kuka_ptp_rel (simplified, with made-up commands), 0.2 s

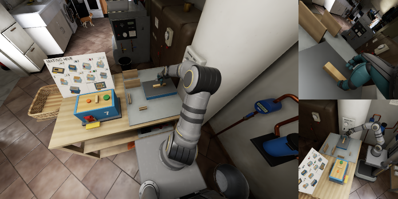R joints 32 30 22 102 -4 14 -13, 566 -84 104, 0 0 -100, 100 0 0, 44, tips 13 11 104, 18 67 105, 4 68 105. Torso joints 533. Base. Camera 10 141 695, 56 -14 -82, -24 -97 0

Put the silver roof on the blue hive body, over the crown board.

PTP_REL {A1 -0.91, A2 1.97, A3 -0.97, A4 0.29, A5 -0.44, A6 -2.31, A7 0.18}
GRIP(36.3)
SET_thumb({thumb_x 0.1, thumb_y 2.0, thumb_z 0.0})
SET_index({index_x 0.0, index_y -2.1, index_z 0.0})
SET_middle({middle_x -1.0, middle_y -4.0, middle_z 0.0})
